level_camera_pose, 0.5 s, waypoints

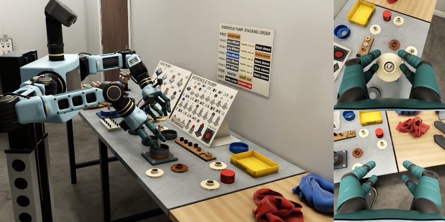R -38 466 1169, 61 77 19, 29 0 -96, 56, tips 19 -36 131, 19 36 131, -19 36 131, -19 -36 131. L -19 497 1541, 48 76 -44, -67 0 -74, 35, tips 19 25 131, 19 -25 131, -19 -33 132, -19 32 132. Base. Camera 708, 0 30 95, 100 0 0
R490617542561577519529500404056t500500500i500500500m500500500r500500500 L495624635548576456433500426035t500500500i500500500m500500500r500500500 B500500500

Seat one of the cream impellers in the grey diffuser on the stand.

R491617542561577519529500404057i500501500m500501500 L494627633547577457433500426035i500499500m500545481r500456481
